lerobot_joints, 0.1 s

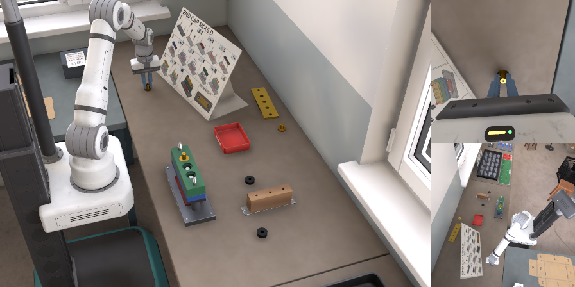R joints -60 37 98 0 45 149, 338 482 762, 0 -1 -100, -100 -1 0, 13. Torso joints 353. Base. Camera 69 -1370 2015, 22 73 -65, 96 -29 0
{"j1.pos": -60.0, "j2.pos": 36.9, "j3.pos": 98.2, "j4.pos": 0.1, "j5.pos": 45.3, "j6.pos": 149.4, "grip.pos": 11, "t1.pos": 353.2, "forward.pos": 0.0, "left.pos": 0.0, "turn_left.pos": 0.0}

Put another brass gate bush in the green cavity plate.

{"j1.pos": -60.0, "j2.pos": 36.1, "j3.pos": 98.5, "j4.pos": 0.1, "j5.pos": 45.8, "j6.pos": 149.4, "grip.pos": 0, "t1.pos": 353.2, "forward.pos": 0.1, "left.pos": 0.0, "turn_left.pos": 0.0}
